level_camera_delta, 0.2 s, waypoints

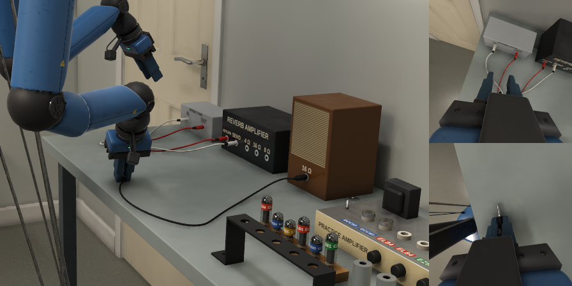R -193 515 1584, -18 89 41, 92 0 39, 12. L -158 345 1975, 44 84 33, 60 0 -80, 32. Base. Camera 1392, 1 26 96, 100 -4 0

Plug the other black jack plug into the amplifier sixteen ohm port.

R506480503500504500488 B500500500
